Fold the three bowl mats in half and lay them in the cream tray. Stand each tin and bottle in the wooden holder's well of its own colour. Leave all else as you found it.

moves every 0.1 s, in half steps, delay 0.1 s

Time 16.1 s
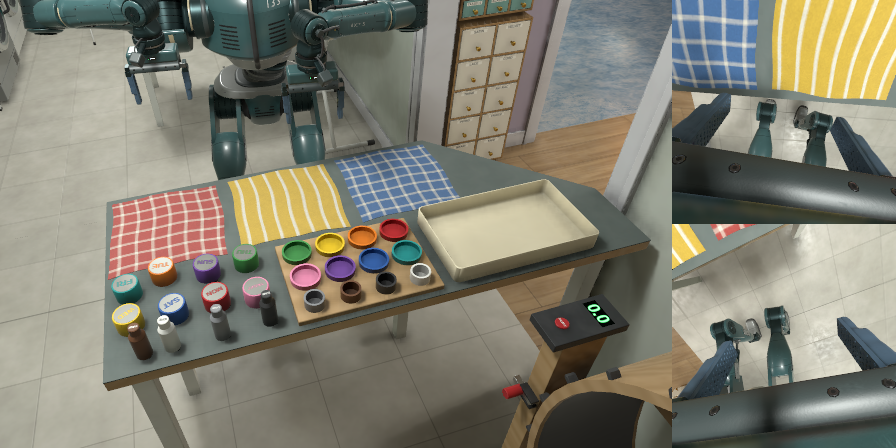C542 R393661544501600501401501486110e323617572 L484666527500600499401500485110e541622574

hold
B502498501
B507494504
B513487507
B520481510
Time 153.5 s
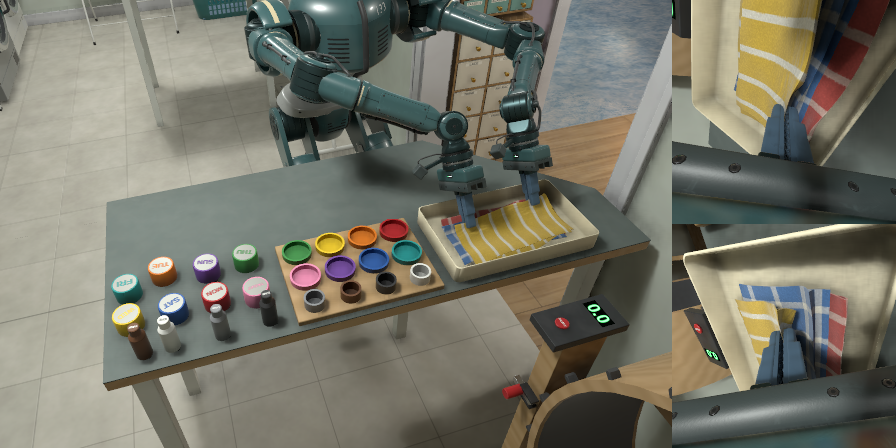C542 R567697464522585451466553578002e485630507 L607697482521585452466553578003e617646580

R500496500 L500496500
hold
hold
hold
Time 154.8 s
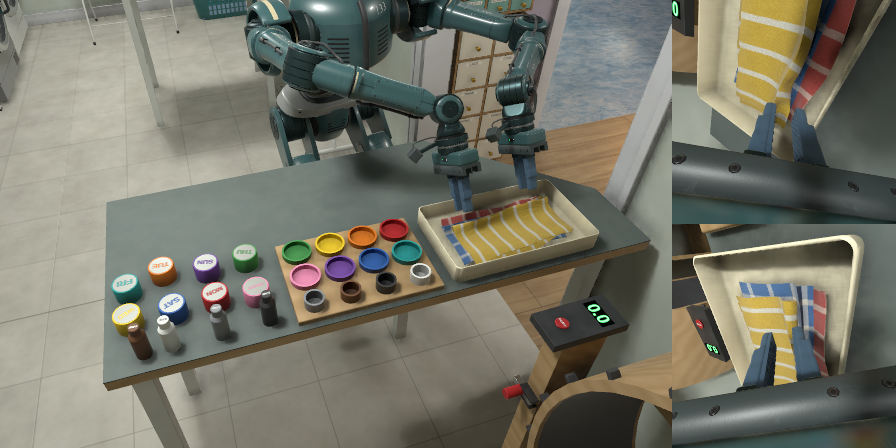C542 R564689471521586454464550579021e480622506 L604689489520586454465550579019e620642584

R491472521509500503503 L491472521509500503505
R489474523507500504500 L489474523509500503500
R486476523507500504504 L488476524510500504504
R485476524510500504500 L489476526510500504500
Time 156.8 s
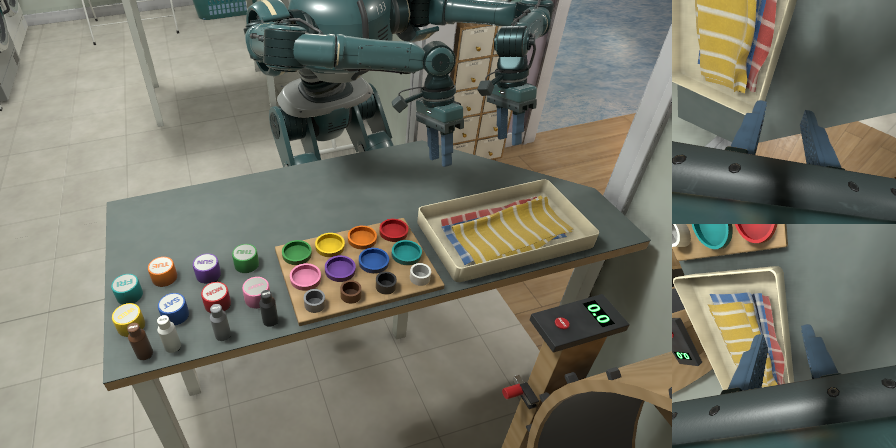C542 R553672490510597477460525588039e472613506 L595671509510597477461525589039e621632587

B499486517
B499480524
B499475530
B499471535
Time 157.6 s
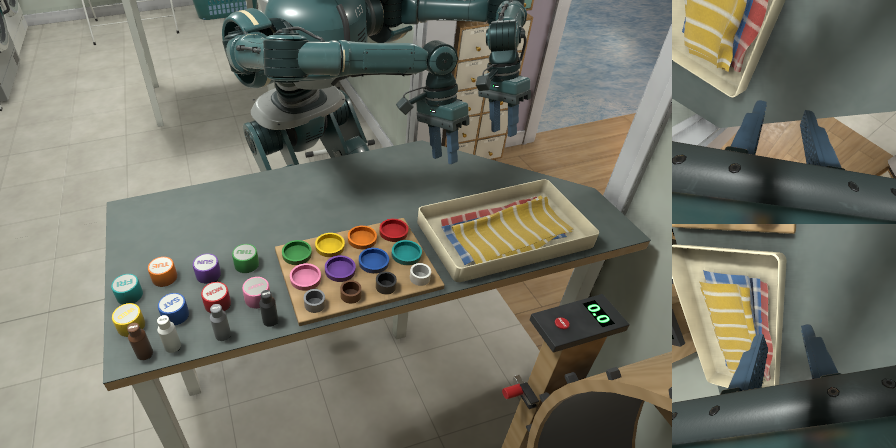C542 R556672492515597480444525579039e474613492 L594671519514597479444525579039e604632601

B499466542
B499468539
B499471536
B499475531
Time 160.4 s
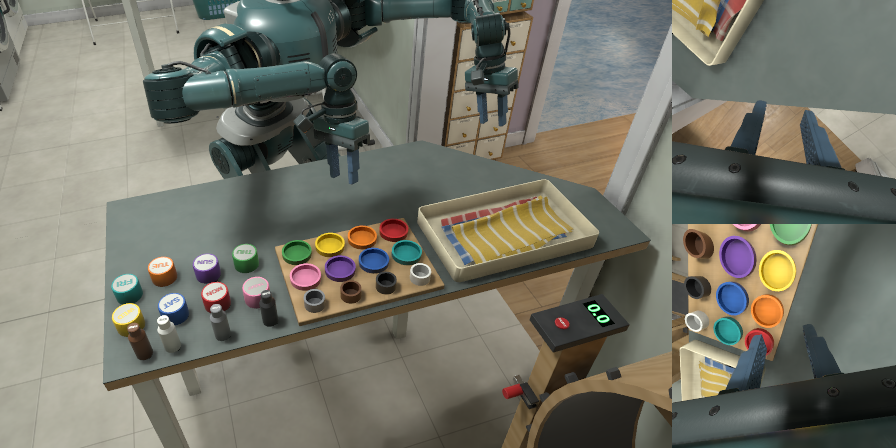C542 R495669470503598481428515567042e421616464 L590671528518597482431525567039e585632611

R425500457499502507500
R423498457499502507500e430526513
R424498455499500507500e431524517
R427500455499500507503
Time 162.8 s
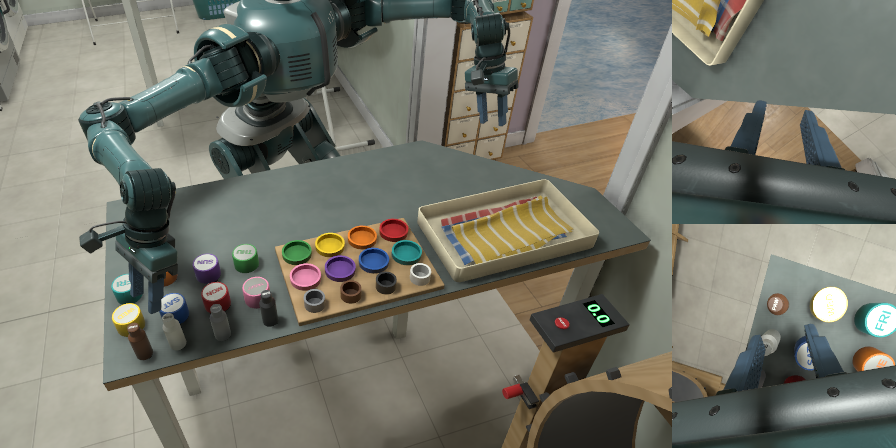C542 R412679398480596479427500569045e386637475 L590671528518597482431525567039e585632611

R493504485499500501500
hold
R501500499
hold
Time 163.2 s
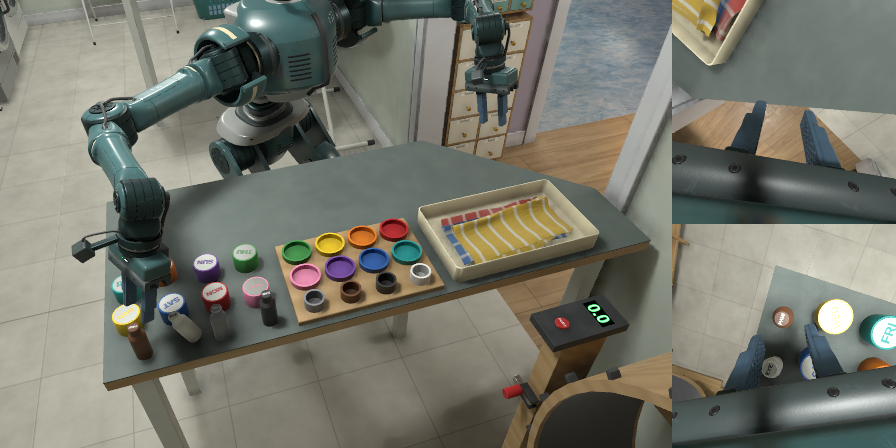C542 R411680396480596479427500569045e388636474 L590671528518597482431525567039e585632611

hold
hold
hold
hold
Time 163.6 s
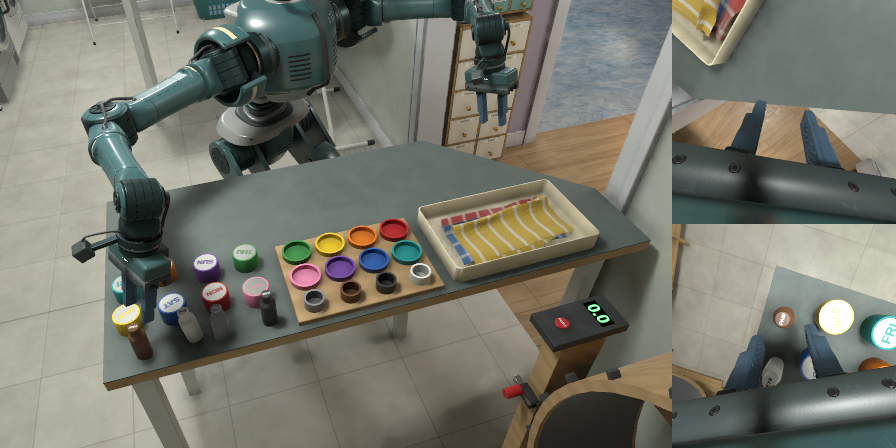C542 R411680396480596479427500569045e388636474 L590671528518597482431525567039e585632611

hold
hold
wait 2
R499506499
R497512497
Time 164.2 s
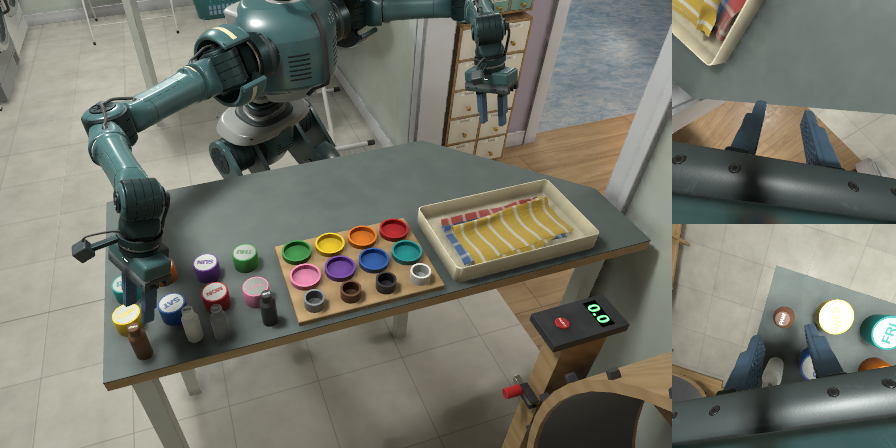C542 R411680396480596478427500569045e388636474 L590671528518597482431525567039e585632611

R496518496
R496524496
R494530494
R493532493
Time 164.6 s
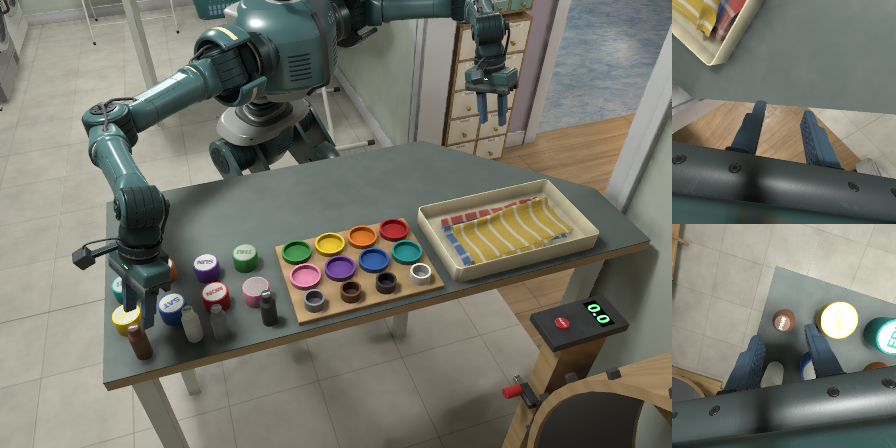C542 R410684395480596479427500569045e388637474 L590671528518597482431525567039e585632611

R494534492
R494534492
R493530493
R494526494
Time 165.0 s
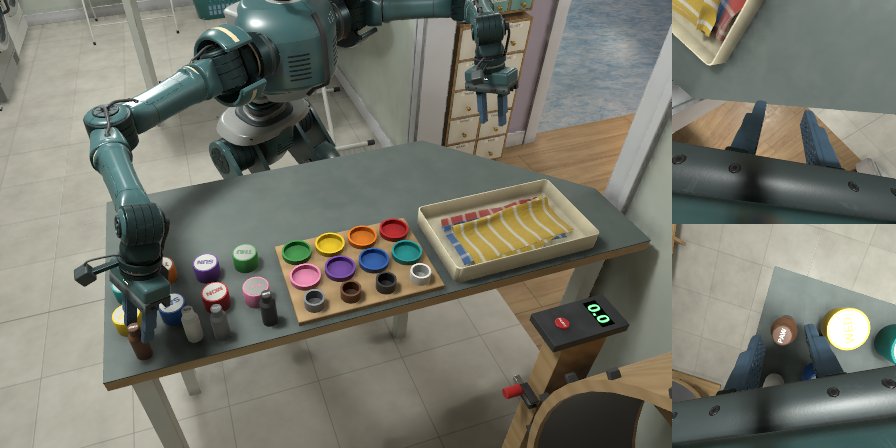C542 R408692393480596479427500569045e388637473 L590671528518597482431525567039e585632611

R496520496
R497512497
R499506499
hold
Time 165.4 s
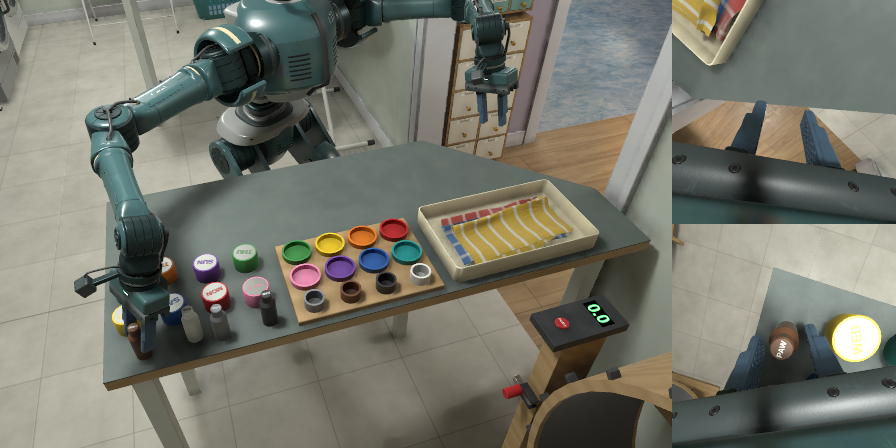C542 R407696392480596479427500569045e389638473 L590671528518597482431525567039e585632611

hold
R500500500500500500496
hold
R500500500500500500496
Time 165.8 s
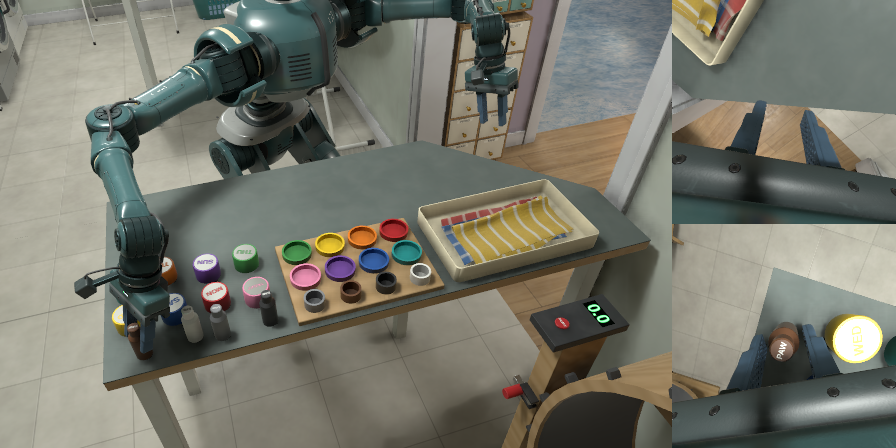C542 R407696392480596479427500569041e389638473 L590671528518597482431525567039e585632611

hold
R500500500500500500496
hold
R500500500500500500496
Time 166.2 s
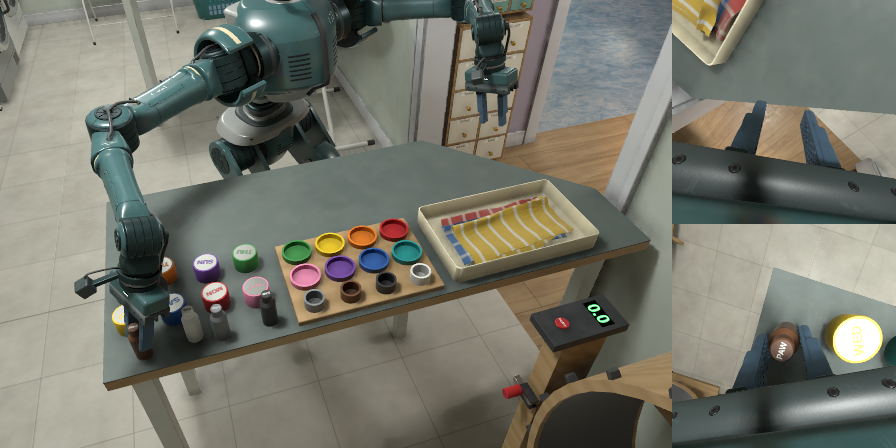C542 R407696392480596479427500569032e389638473 L590671528518597482431525567039e585632611

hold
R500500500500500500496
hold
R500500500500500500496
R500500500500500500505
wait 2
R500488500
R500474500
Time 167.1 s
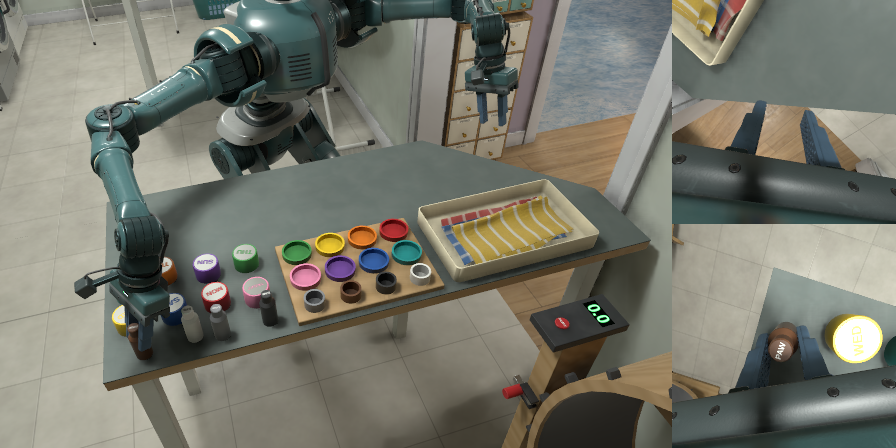C542 R407696392480596479427500569029e389638473 L590671528518597482431525567039e585632611

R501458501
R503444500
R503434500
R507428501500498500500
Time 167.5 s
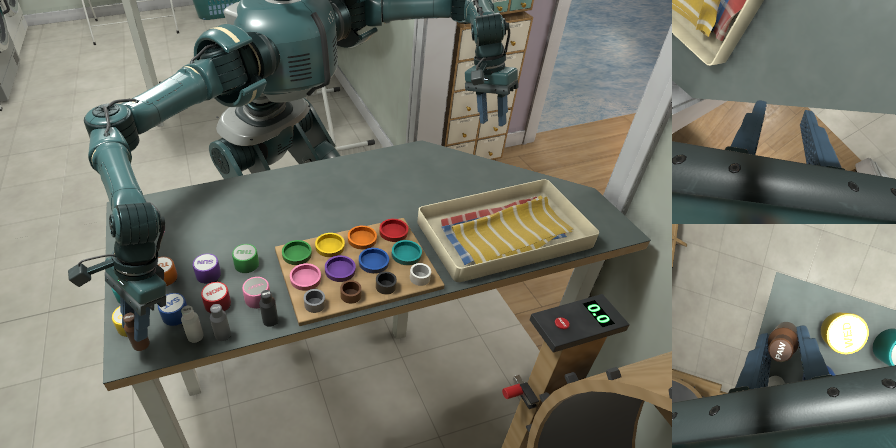C542 R408685392480596478427500569029e389636473 L590671528518597482431525567039e585632611

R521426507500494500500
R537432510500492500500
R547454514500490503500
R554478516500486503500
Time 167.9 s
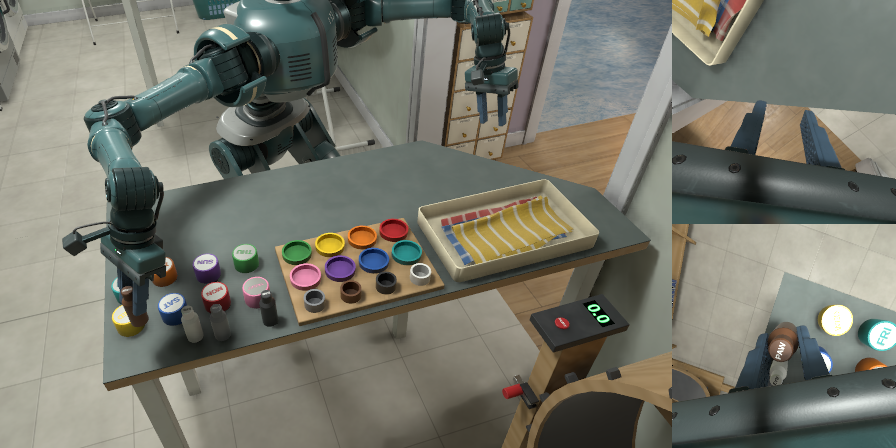C542 R414670394481596477424500565029e391634472 L590671528518597482431525567039e585632611

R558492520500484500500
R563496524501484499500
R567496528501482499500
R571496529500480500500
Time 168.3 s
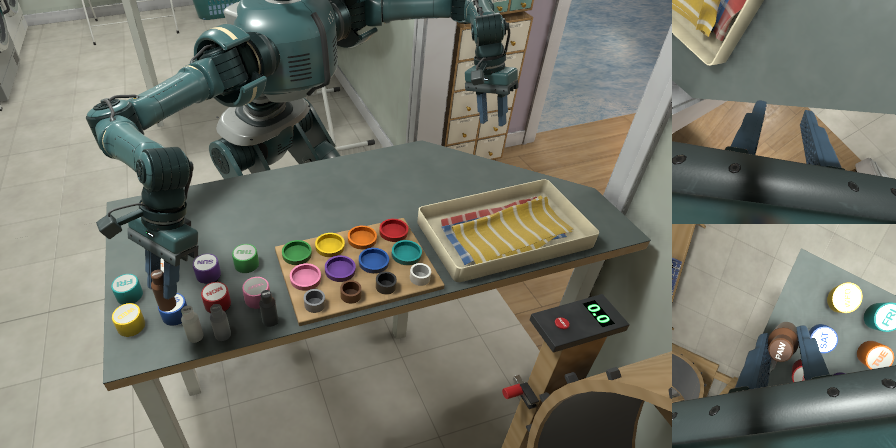C542 R427668399483595475417500555029e393633471 L590671528518597482431525567039e585632611

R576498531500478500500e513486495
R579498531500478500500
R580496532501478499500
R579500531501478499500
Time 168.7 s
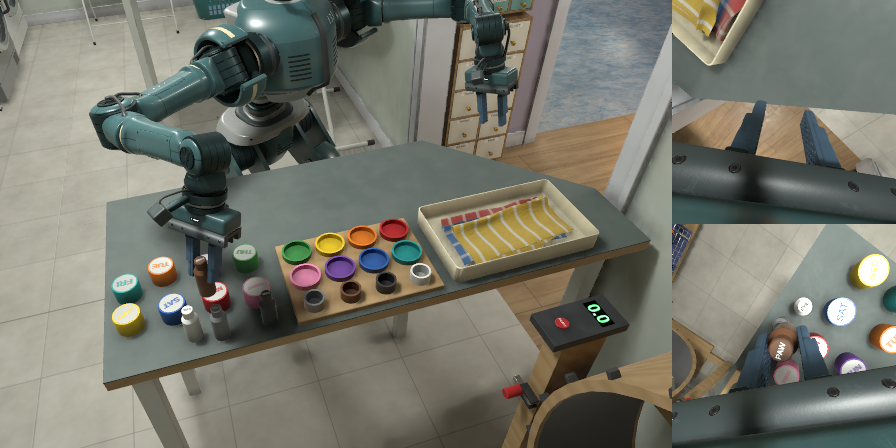C542 R444667406487595473408500540029e396631469 L590671528518597482431525567039e585632611

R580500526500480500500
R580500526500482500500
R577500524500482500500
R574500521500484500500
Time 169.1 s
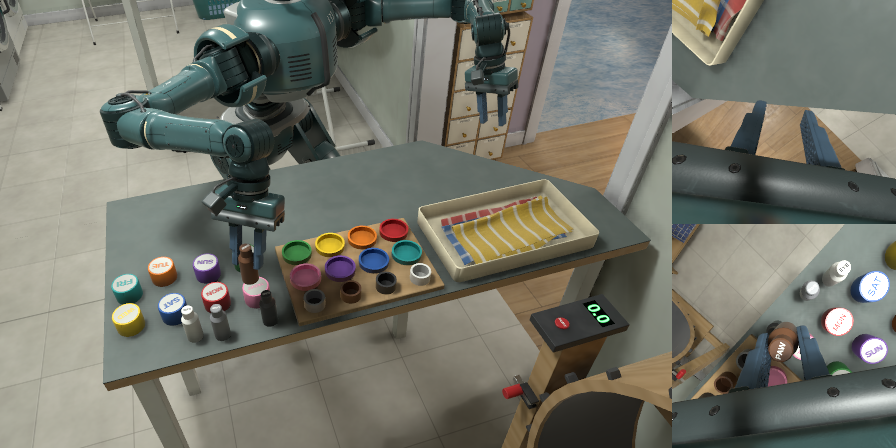C542 R462667412492595471403499526029e404628466 L590671528518597482431525567039e585632611

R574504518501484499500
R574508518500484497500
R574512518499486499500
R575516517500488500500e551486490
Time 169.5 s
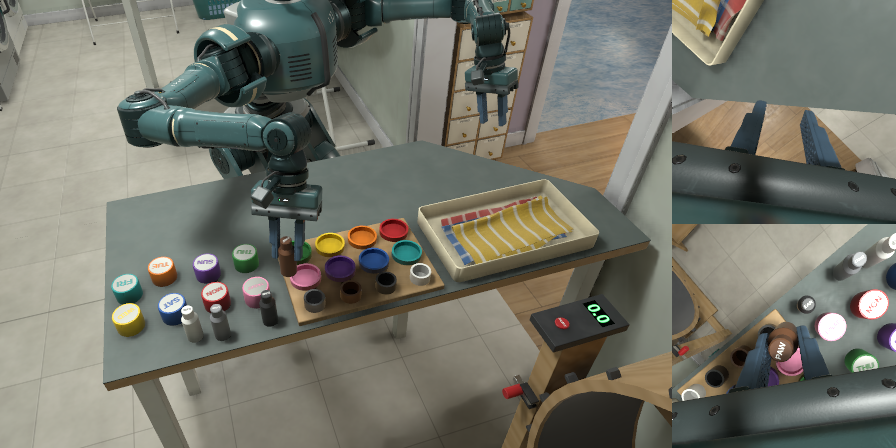C542 R478669416496595471401500514029e414626463 L590671528518597482431525567039e585632611

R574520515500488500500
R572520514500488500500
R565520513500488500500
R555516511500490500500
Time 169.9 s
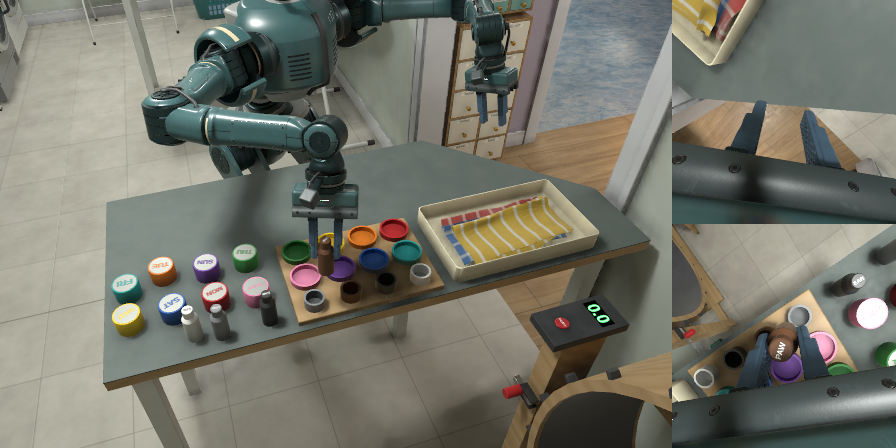C542 R495673420498596471400499505029e426624461 L590671528518597482431525567039e585632611

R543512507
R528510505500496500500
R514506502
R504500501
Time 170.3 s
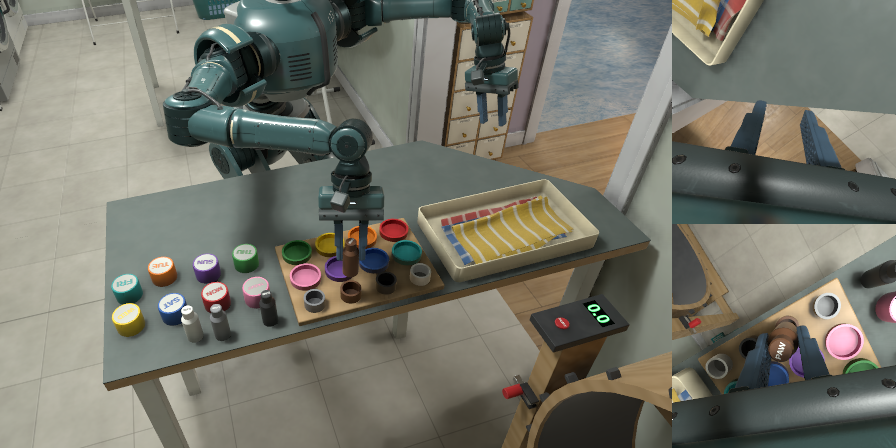C542 R503676422499596470400499500029e432625461 L590671528518597482431525567039e585632611

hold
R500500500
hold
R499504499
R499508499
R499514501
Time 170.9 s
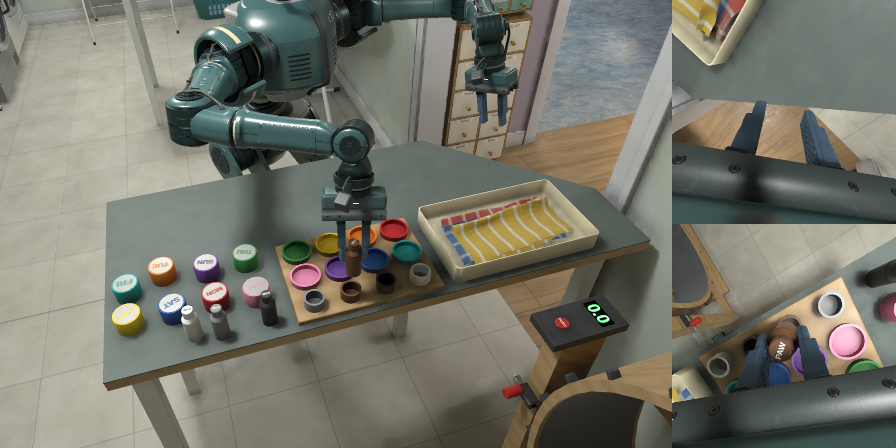C542 R503676421499596470400499500029e432625461 L590671528518597482431525567039e585632611

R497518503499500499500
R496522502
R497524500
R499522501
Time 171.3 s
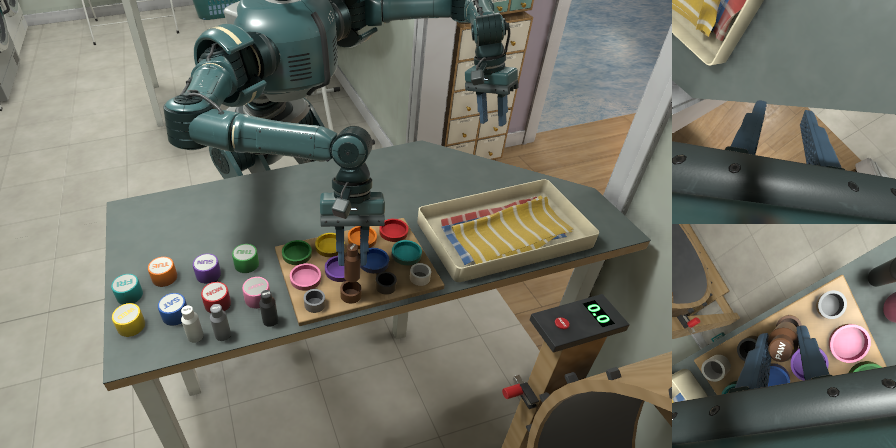C542 R503681422500595470400500500029e431627460 L590671528518597482431525567039e585632611

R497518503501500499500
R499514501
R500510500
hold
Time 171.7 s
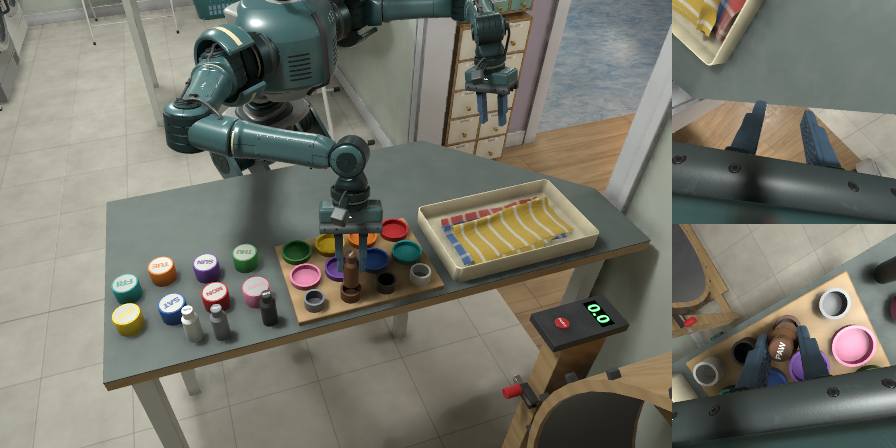C542 R502685422501596470400501500029e430628460 L590671528518597482431525567039e585632611

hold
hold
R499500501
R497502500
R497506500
